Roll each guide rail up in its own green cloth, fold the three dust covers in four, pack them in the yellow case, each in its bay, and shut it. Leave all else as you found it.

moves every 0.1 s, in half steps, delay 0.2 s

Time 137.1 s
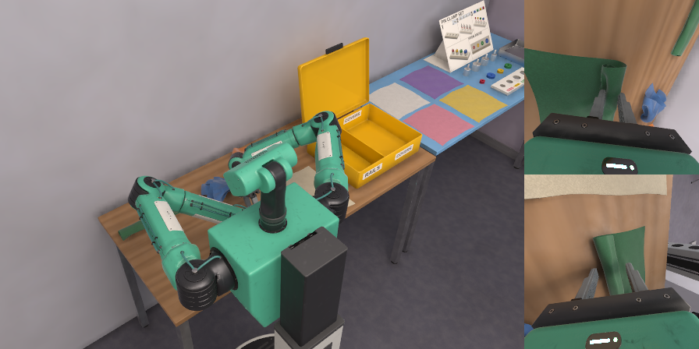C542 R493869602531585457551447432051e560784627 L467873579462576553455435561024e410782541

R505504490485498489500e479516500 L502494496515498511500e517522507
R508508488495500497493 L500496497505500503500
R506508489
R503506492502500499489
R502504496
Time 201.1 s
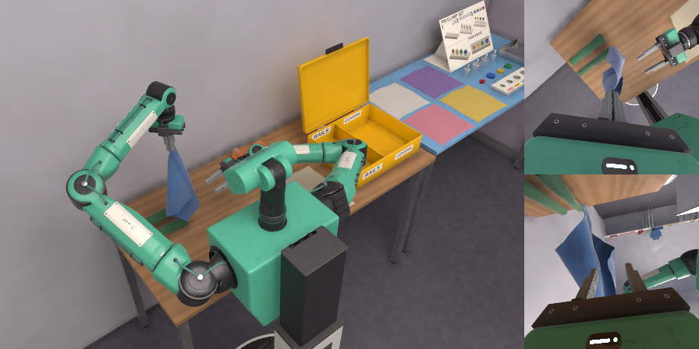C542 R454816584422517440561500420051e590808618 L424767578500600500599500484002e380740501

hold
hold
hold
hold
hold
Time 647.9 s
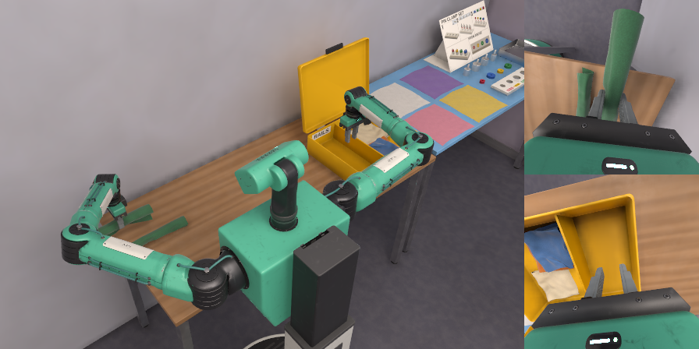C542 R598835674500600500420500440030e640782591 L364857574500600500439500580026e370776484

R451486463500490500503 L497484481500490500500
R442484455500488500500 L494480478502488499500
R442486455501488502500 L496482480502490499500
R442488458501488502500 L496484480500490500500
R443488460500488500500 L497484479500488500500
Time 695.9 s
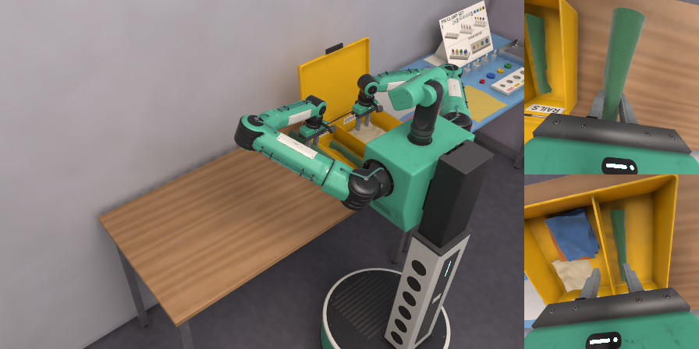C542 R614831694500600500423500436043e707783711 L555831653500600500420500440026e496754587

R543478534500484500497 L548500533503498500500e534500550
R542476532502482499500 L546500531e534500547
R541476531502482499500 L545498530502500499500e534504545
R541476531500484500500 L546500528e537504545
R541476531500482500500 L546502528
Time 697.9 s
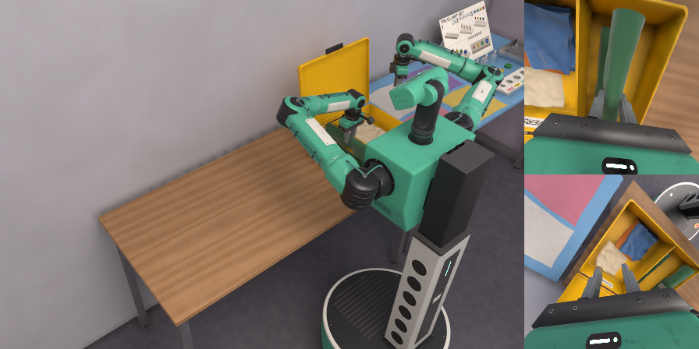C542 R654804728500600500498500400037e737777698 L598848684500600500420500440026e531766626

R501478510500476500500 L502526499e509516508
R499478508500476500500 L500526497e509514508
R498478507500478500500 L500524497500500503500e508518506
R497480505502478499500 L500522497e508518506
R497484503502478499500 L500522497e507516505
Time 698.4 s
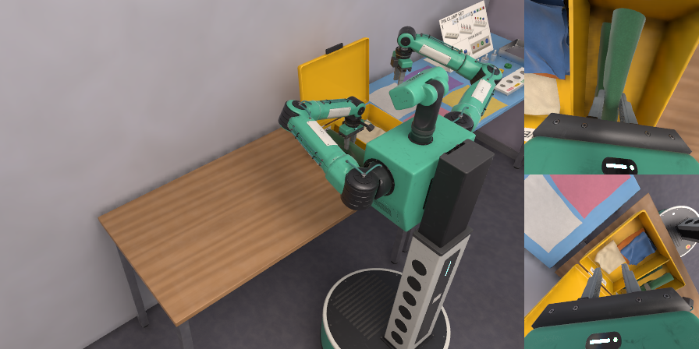C542 R655799732500600500522500402037e735776699 L599857685500600500420500440026e533771627

R500488500500480500500e494494502 L497518497e508512506
R500494497500488500500 L496516495498500501500
L495512494500500503500
R500498497 L491510489500500503500
L488508486497500503500
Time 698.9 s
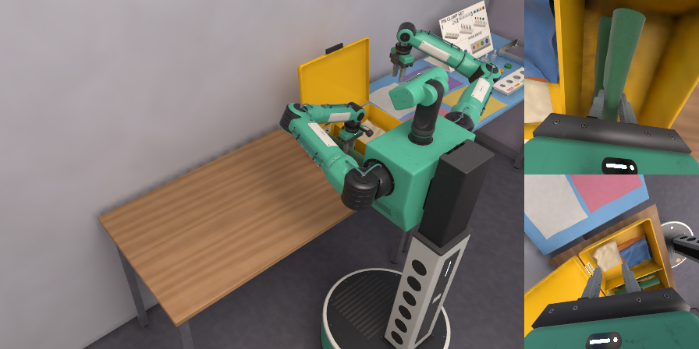C542 R654796733500600500537500407037e734775699 L598864685498600499420498440026e534775628

L485508486
L485508486500500503500
L487508488498500504500
L488508489
L489508488497500503500
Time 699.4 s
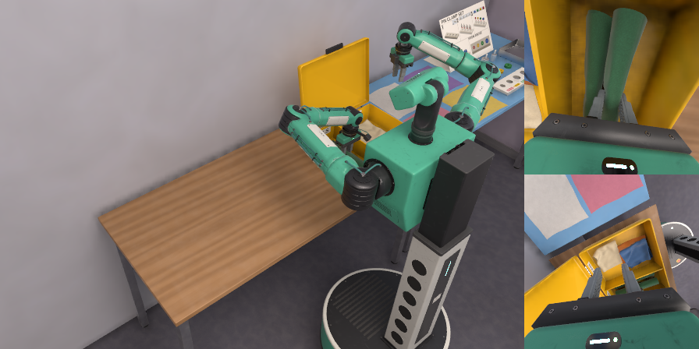C542 R654796733500600500537500407037e734775699 L595868682496600498420495440026e532776627

L488506489498500504500
L489506491498500504500
L491504489498500504500
L492502491497500503500
L493502492
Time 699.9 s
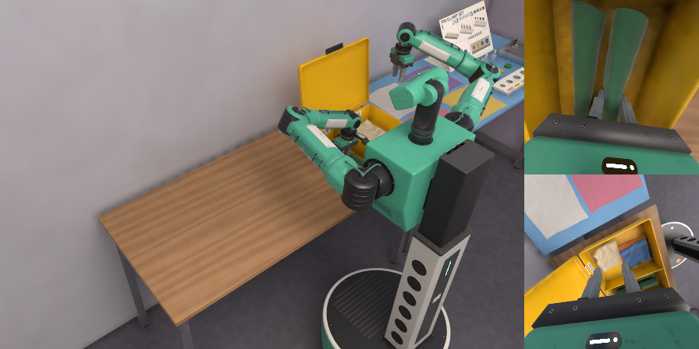C542 R654796733500600500537500407037e734775699 L592872680492600495421491440026e532777627

L493502492
L493500492501500502500
L495498494500500503500
L496498493
hold
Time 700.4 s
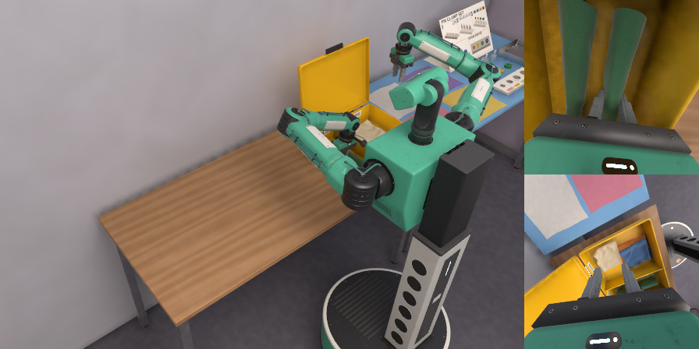C542 R654796733500600500537500407037e734775699 L590873678491599494421489440026e531778627

hold
hold
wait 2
L499496498e505498503
L497500497e507502505
L499500496e505502503
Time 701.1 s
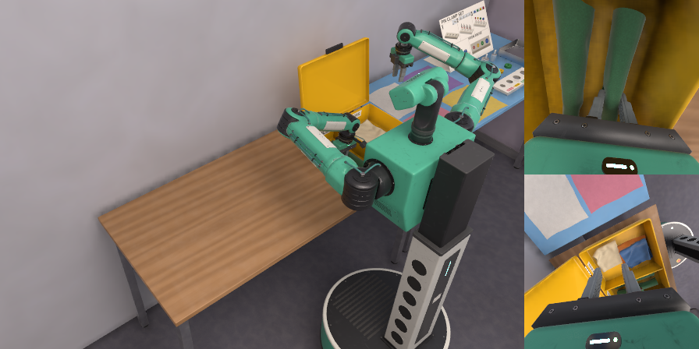C542 R654796733500600500537500407037e734775699 L589874678490599493421488440026e531778627

Re498500501 L498500494500500500500
L496500495
L497502497
L499504496
L499494498
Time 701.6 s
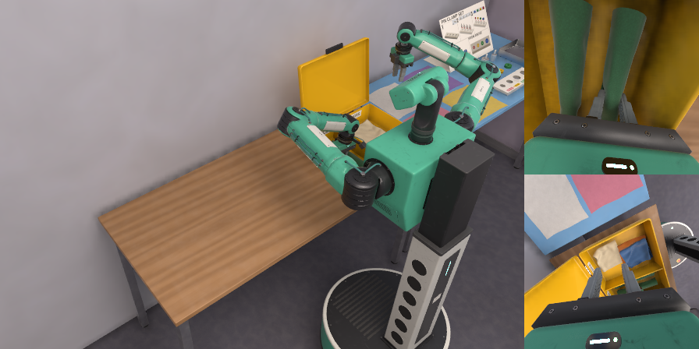C542 R654796733500600500537500407037e734775699 L589875677491599493421488440026e531777627

hold
hold
hold
hold
hold
L500498497500500500510
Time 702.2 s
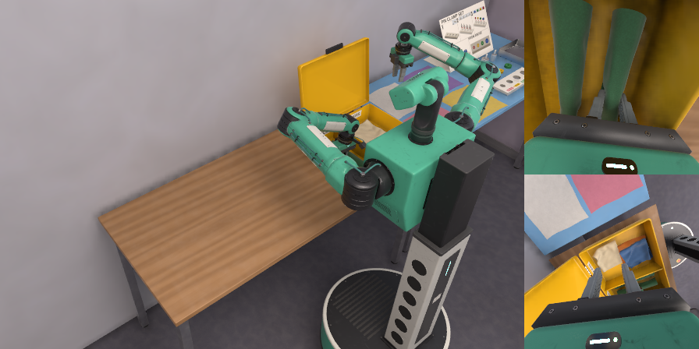C542 R654796733500600500537500407037e734775699 L589875678491599493421488440026e531777627

L502498496500500500511
hold
L500498497500500500507
L500498497
L500496497502500499507
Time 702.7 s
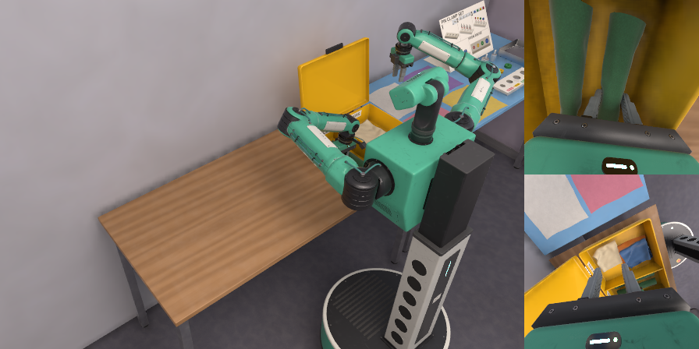C542 R654796733500600500537500407037e734775699 L589875677491599493421488440044e532777627

L500496497503500497500
L500496497505500496500
hold
hold
hold
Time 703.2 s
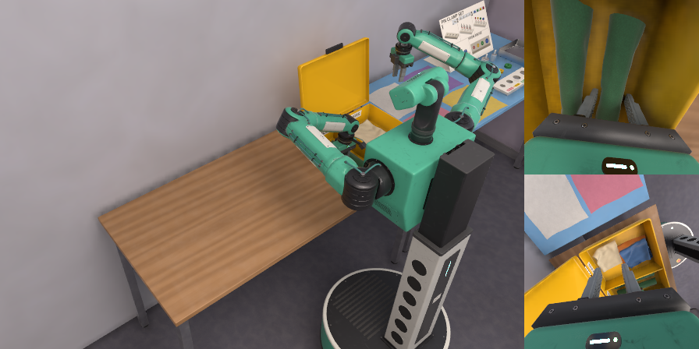C542 R654796733500600500537500407037e734775699 L589875677493600495420491440051e530777626

R500496497 L500496497
R500490497e497492503 L500490497e504494502
R499476496e497480503 L499478498e504482502
R499464496e498466501 L499466498e504470502
R499454496e497460503 L500454497e501464502
R500444497e493456504 L500444497e500456500
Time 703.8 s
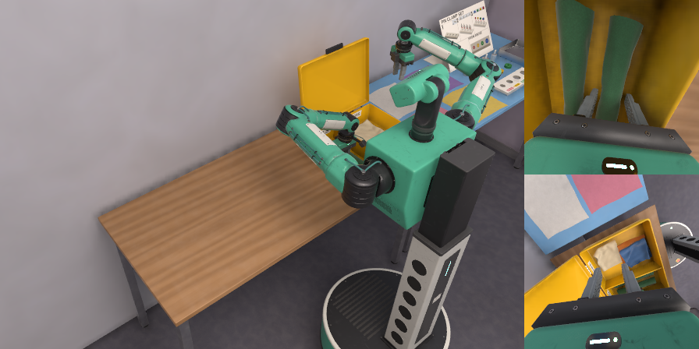C542 R654792733500600500537500407037e734771699 L589870678493600495421491440051e530773626

R500452497e494462502 L500452497e501460502
R499466496e497470503 L500466497e501472502
R499462498e497466503 L500464497e501470502
R500454497e497458503 L499456498e501462502
R499454496e498456501 L500454497e501460502
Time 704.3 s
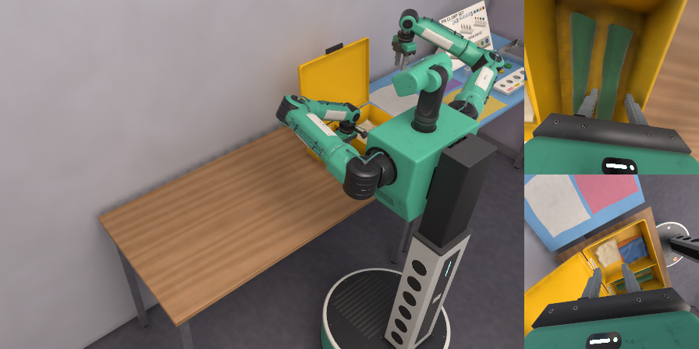C542 R654778733500600500537500407037e733760700 L589857678493600495420491440051e530761626

R499456496e498456501 L499456496e503462503
R499454496e498456501 L500456497e504460502
R500458497e498460501 L500460497e504464502
R500464497e497466503 L500464497e501468502
R500468497e500466500 L500470497e503470503
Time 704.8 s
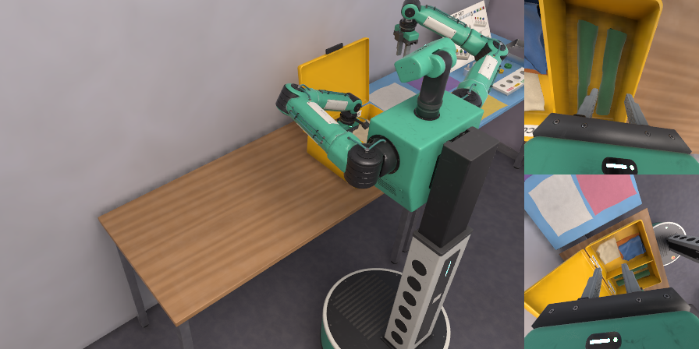C542 R654767733500600500537500407037e733748700 L589845678493600495420491440051e530749626

R499480496e500472500 L500480497e505480503
hold
hold
hold
hold
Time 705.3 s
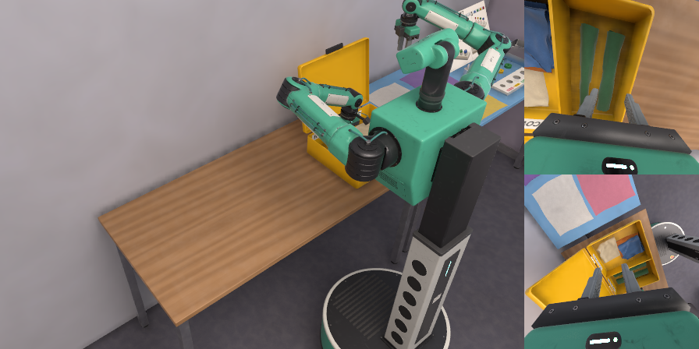C542 R654764733500600500537500407037e734742699 L590842677493600495420491440051e530745626

hold
R476484503500496500500 L488484486502500499500
R451472511500494500500 L476472479
R440470513500492500500 L468470472502500496500
R441472512502492499500e449470524 L468472470502500496500
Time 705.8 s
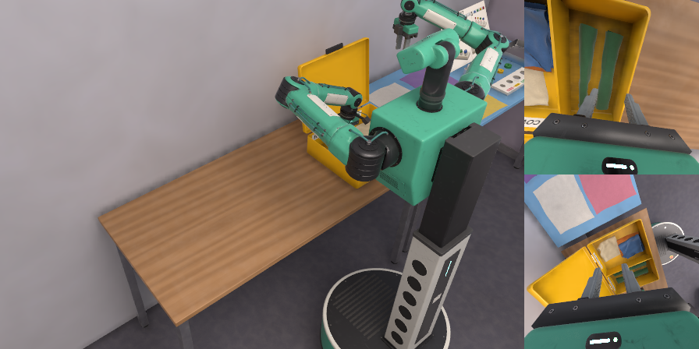C542 R649761735500600500539500408037e728741703 L587839676493600495420492440051e527742624

R445474511503492500500e454454517 L471472470503500497500
R450476510501492502500e457462514 L471472467
R453484510500492500500e452474515 L468476464500500497500
R448488511500492500500e452470513 L465478464502500496500
R447492509501492502500 L461480462500504497500
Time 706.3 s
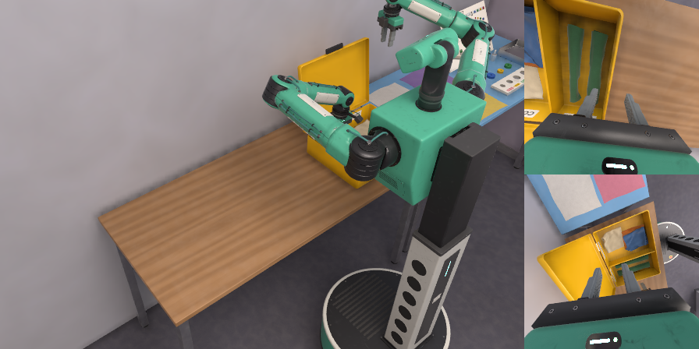C542 R634755739500600500546500411037e715732707 L578832667496600497420495440051e516736615

R447492507503494500500 L459482459502506499500
R447494507500496500500 L459482453502508499500
R449494505500496500500 L455484449500508500500e459482451
R451496505501494502500 L454486447500506500500e464480450
R451496505501494502500 L452486446502508499500
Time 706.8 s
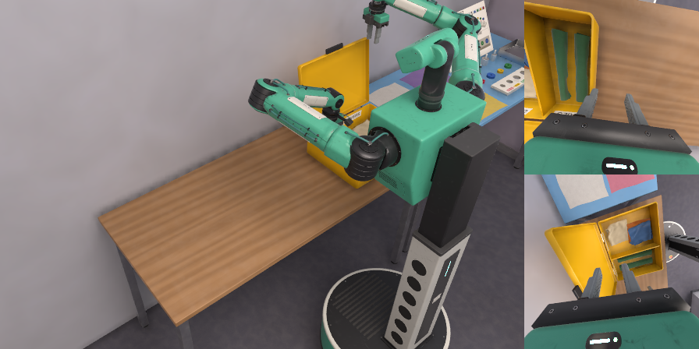C542 R618754742500600500552500415037e702728711 L565827654498600499417498445051e504731602

R451496505500496500500 L453486443500508497500
R451494505502496499500 L451486442499506498500
R453496507503494500500e450488504 L451488442500506500500e466488434
R456498507501494502500 L453486443500508500500
R458496507500494500500 L454486445500508500500
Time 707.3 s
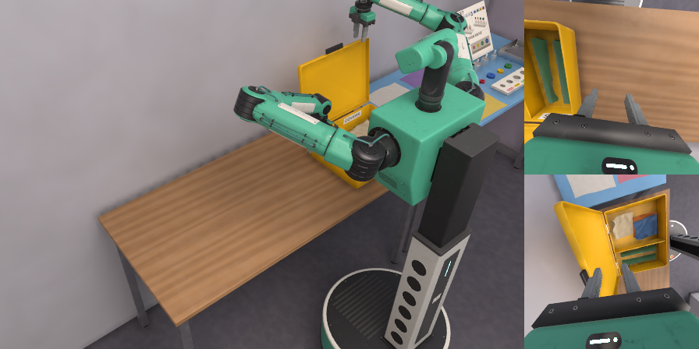C542 R606753745500600500556500417037e689726712 L553824641499600500413499450051e493728584

R460496509 L454488445500508500500
R461500510499498498500 L455488446500510500500
R464504510497498497500 L457488448500510500500e480492429
R467506511497498497500 L459488451500510500500
R470510511496498498500 L461486452500512500500
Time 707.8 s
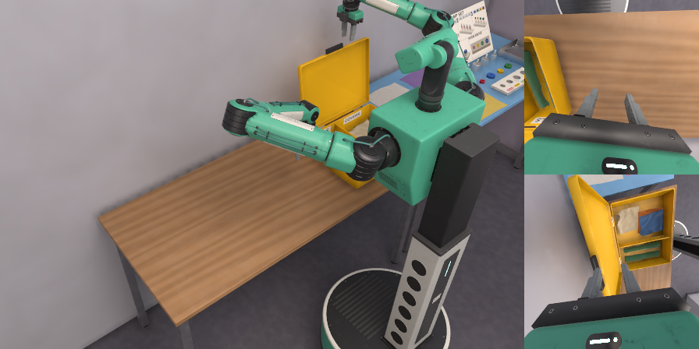C542 R594754748502600498559498419037e675724712 L541821626500600500409500458051e485726563

R471514512496500498500 L461486452498512501500
R471514512497500497500 L461488449498510501500
R474518513497498497500 L462488451500510500500e491524417
R477518513497498497500 L465488454500510500500e495530425
R487510506499500498500 L478494472498506501500
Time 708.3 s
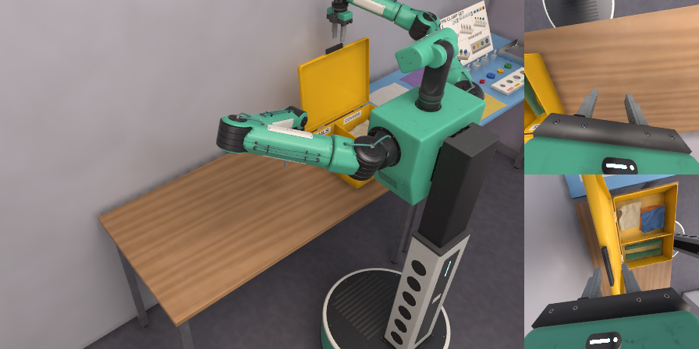C542 R586758752504600494560493420037e662726711 L529818613500600500405501468051e482728540

hold
L503498500
hold
hold
hold
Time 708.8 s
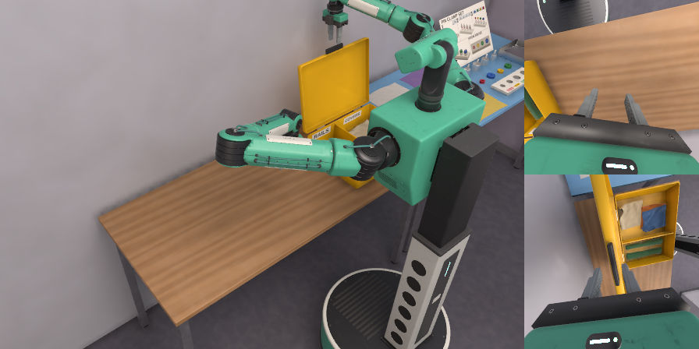C542 R584760754505600494560492420037e659726711 L526817609500600500404500471051e482730534

hold
R503496497
hold
hold
hold
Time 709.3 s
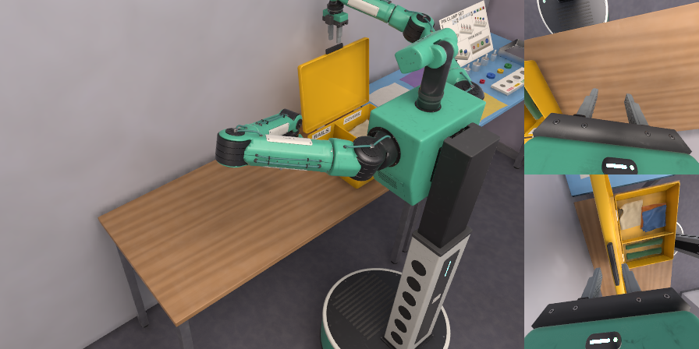C542 R584759753505600494560492420037e659726711 L526817609500600500404500471051e482730534

hold
R503508497500500500496
R503516495500500500494
R505520493
R505520493499500498497
R505520493
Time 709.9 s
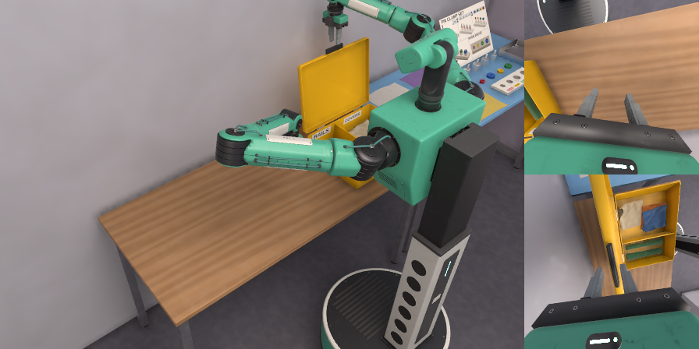C542 R584762753505600494560492420031e661728711 L526817609500600500404500471051e482730534

R505520493
R505520493
R502518493e502504499
R503510495498500501500
R503500497498500501497
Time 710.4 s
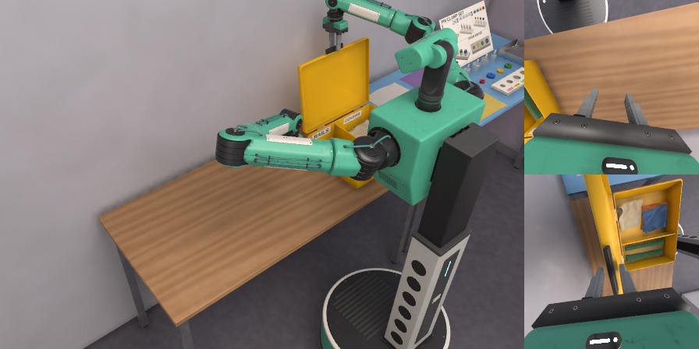C542 R584768752506600493560491420028e662730712 L526817609500600500404500471051e482730534

hold
hold
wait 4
R504500499
hold
hold
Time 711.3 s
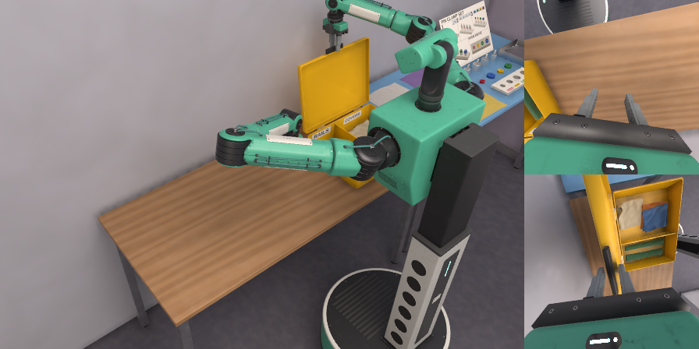C542 R584769752505600492560491420025e663730712 L526817609500600500404500471051e482730534

hold
R502498499500500500497
hold
R502498496501500502497
hold
R503498497500500500497
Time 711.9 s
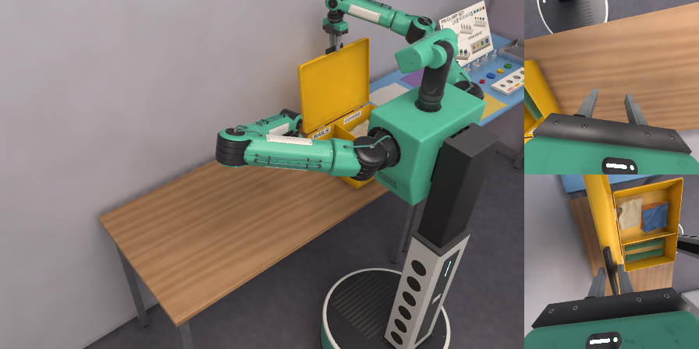C542 R584769752505600493560491420019e663731712 L526817609500600500404500471051e482730534

hold
R502498499500500500497
hold
R503498497501500502497
hold
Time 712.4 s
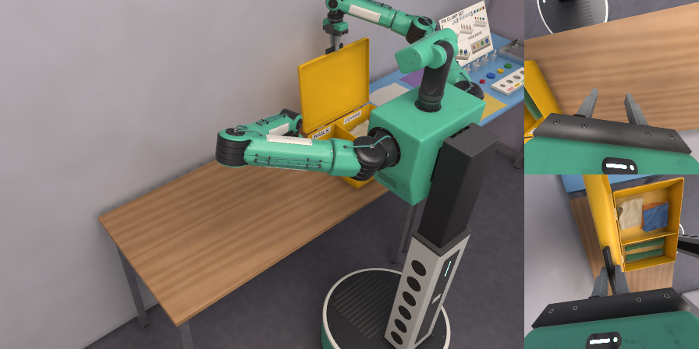C542 R584769752505600493560491420013e663730712 L526817609500600500404500471051e482730534

R503498497500500500497
L503498497
hold
hold
R505498493504502502500
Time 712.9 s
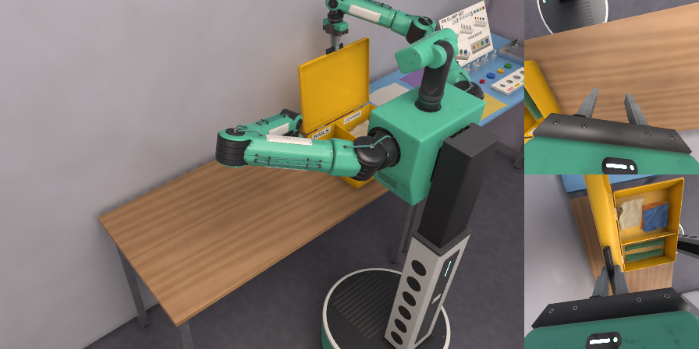C542 R584769751505600493560491421011e663731712 L526817609500600500404500471051e482730534

R509496486505502503500
R514494480507502505500
R520494474508502506500
R525492468509502508500
R528494462511502509500
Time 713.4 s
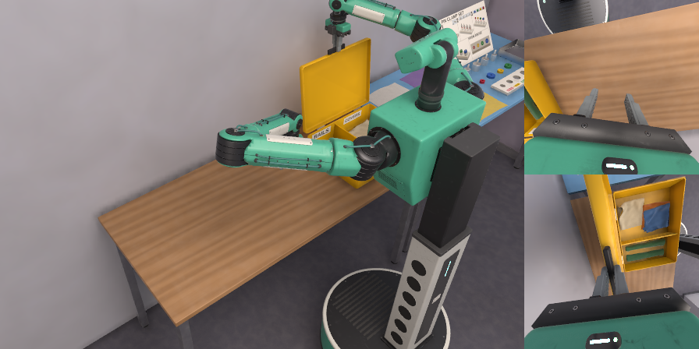C542 R588768747502600498560497420011e670731713 L526817609500600500404500471051e482730534

R530494458514500509500
R533496455514500509500
R533498455512502511500e561500497
R531500457512502511500
R528502459511502509500
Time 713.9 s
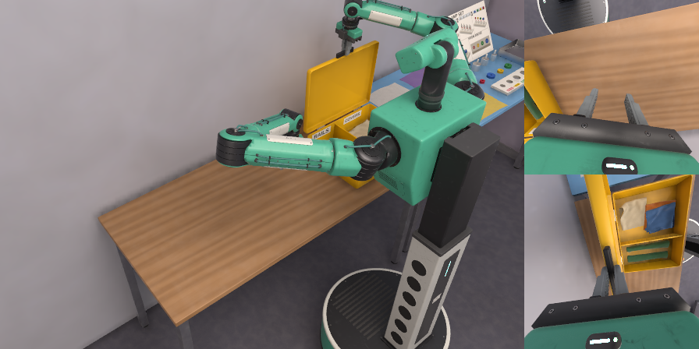C542 R596767737494599509560511421011e688731714 L527817609500600500404500471051e482730534

R524502463508502509500
R519502470507500508500
R514502477505500506500
R507500486504502505500
hold
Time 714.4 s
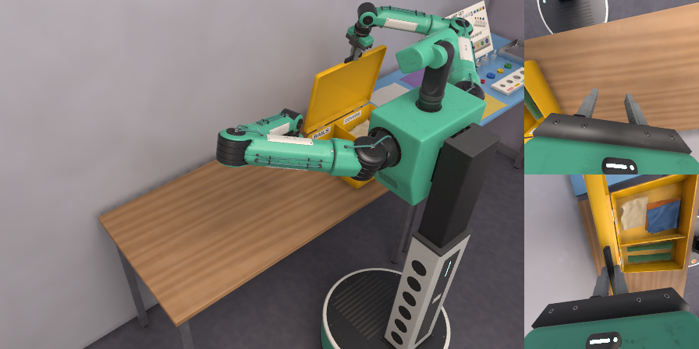C542 R602768728488598518559521422011e700733712 L527817609500600500404500471051e482730534

hold
hold
R503498492501498504500
R511500485502498506500
R519502476505498506500
R523504469508498509500
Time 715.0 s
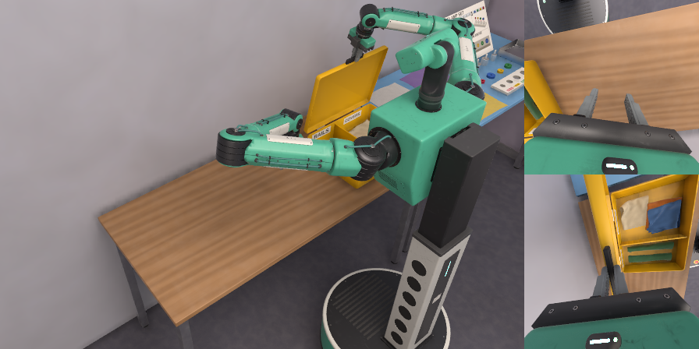C542 R603768727486597519559523423011e702733712 L526817609500600500404500471051e482730534

R526506466511500509500
R528508462511500509500
R528508462511500509500e542504487
R528510462511500509500
R526510466511500509500
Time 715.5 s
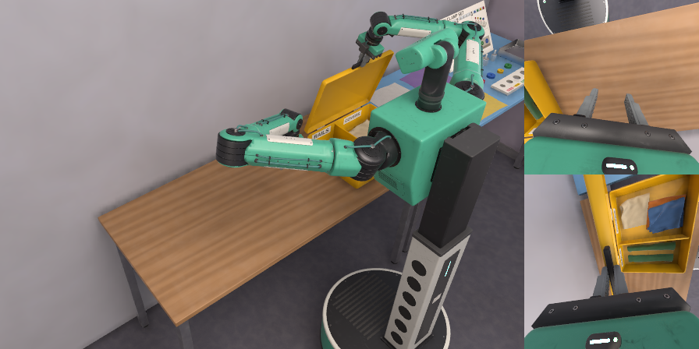C542 R610771718479594526557534425010e714736709 L527817609500600500404500471051e482730534

R525510468511500509500
R522510470509500508500
R520508474508500506500
R515506481507500505500
R511502485
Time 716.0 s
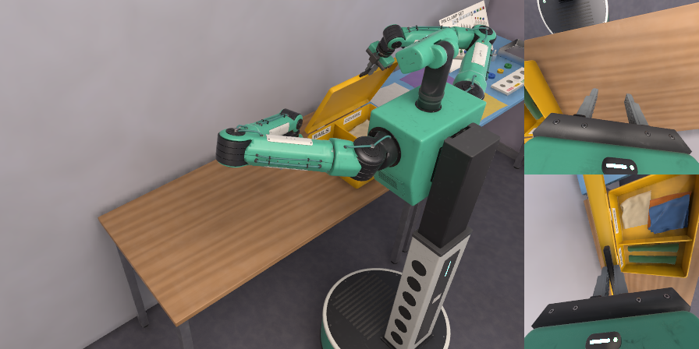C542 R616775710472589535554545429010e723738705 L527817609500600500404500471051e482730534

hold
hold
R503496497
hold
hold
hold
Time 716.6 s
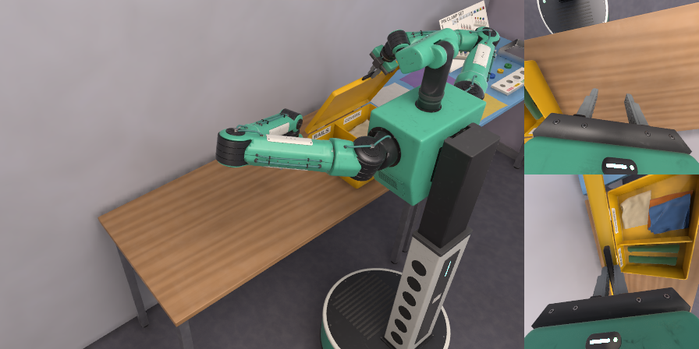C542 R618776708471588537554547430010e724739704 L526817609500600500404500471051e482730534

R500496500 B499500500
R498496501 B497500500
R498496504 B496500500
R498496504 B496500500
R497496505 B495500500
R494496508 B494500500
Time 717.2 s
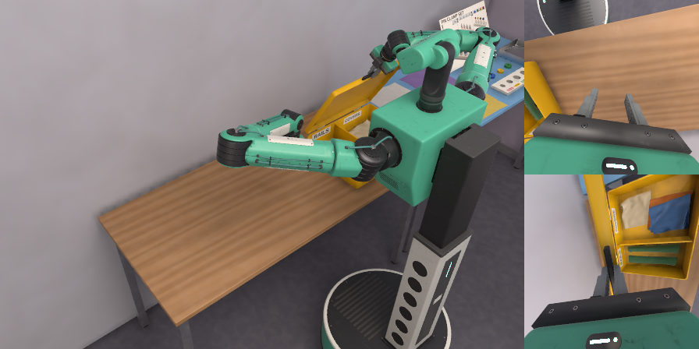C542 R618776708471588537554547430010e724739704 L527817608500600500404500471051e483730533

R494496508 B493500500
R492498509 B492500500
R492498512 B491500500
R491498514 B490500500
R489496515 B489500500
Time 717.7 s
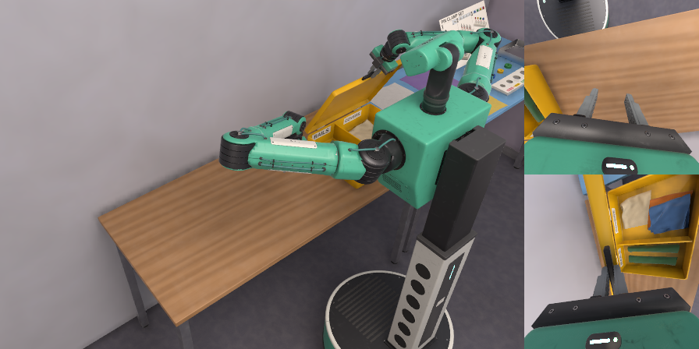C542 R618776708471588537554547430010e725739701 L530817605500600500404500471051e485730530

R488496516 B489500500
R486496518 B488500500
R486498518 B487500500
R487498519e486492505 B487500500
R486498520 B486500500
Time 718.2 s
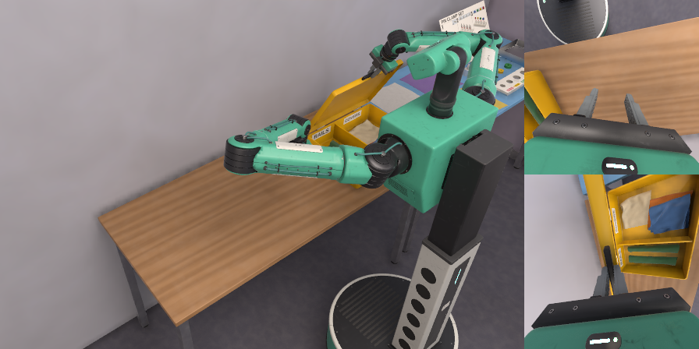C542 R618776708471588537554547430010e725739698 L534817600500600500404500471051e489730525

R483498523 B485500500
R483498523 B485500500
R483498523 B485500500
R483498523 B485500500
R481498524 B484500500
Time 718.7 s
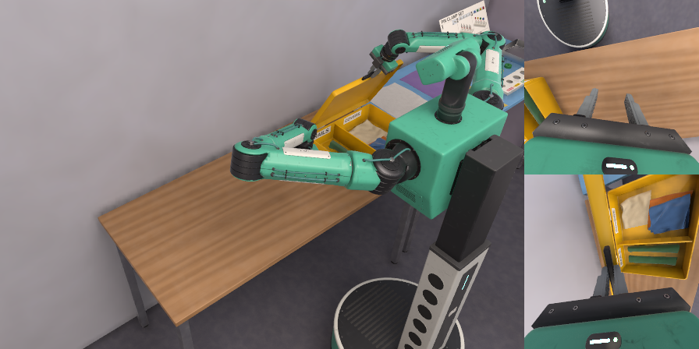C542 R618776708471588537554547430010e726738693 L539817593500600500404500471051e494731518

R481498524 B483500500
R480498526 B483500500
R481498524 B484500500
R480498526 B483500500
R480498526503500500500 B483500500
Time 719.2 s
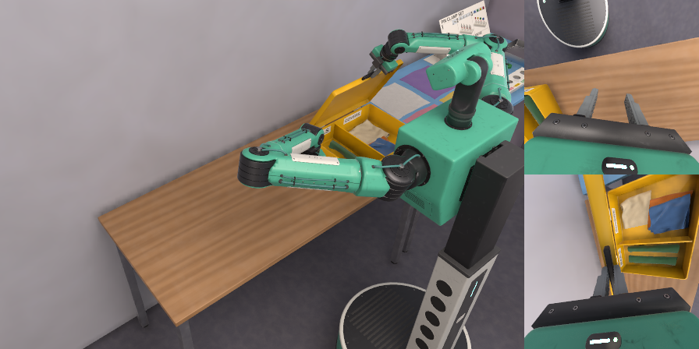C542 R618776708471588537554547430010e726739687 L544817586500600500404500471051e499731511

R480500526 B483500500
R480500526 B483500500
R480500526 B483500500
R480498526e476496506 B484500500
R480498526e480494504 B484500500
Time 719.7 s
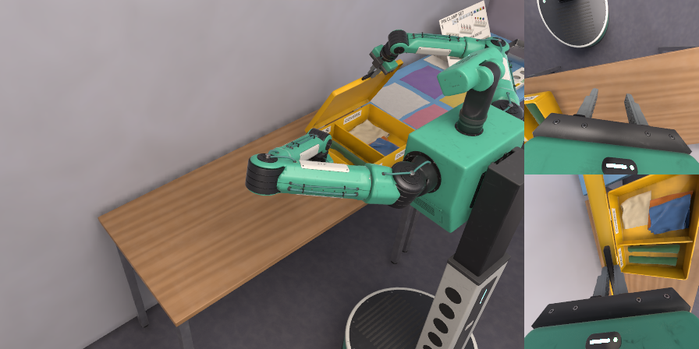C542 R618776708471588537554547430010e725739681 L550817578500600500404500471051e505731503

R480498526 B484500500
R483500523 B484500500
R483500523 B485500500
R483500523 B485500500
R483500523 B486500500
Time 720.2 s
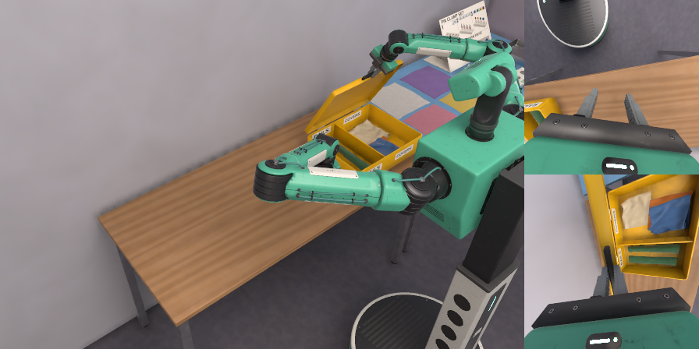C542 R618776708471588537554547430010e725738676 L555817571500600500404500471051e510730497

R484500522 B486500500
R484500522 B487500500
R486500520 B488500500
R486500518 B489500500
R486500518 B489500500
